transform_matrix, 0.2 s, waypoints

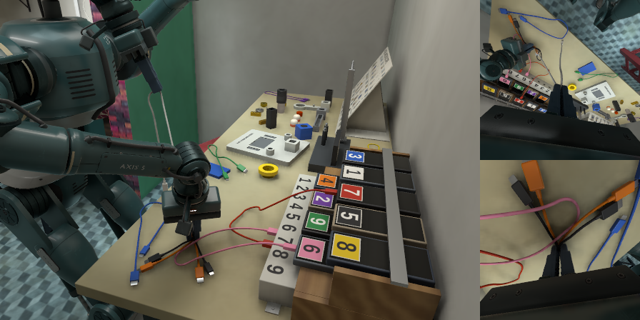R 449 -169 19, -14 24 -96, -87 -50 0, 5. L 323 -54 301, 34 14 -93, -41 91 -1, 3. Base. Camera 735 -716 503, -28 85 -45, 95 32 1
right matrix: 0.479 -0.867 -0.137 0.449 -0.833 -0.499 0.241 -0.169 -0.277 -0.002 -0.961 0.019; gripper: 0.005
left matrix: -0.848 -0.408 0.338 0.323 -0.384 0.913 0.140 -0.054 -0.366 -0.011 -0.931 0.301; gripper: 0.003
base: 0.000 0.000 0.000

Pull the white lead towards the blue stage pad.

right matrix: 0.478 -0.869 -0.130 0.450 -0.839 -0.495 0.226 -0.172 -0.261 0.001 -0.965 0.013; gripper: 0.000
left matrix: -0.845 -0.411 0.341 0.321 -0.384 0.912 0.147 -0.053 -0.371 -0.007 -0.929 0.306; gripper: 0.000
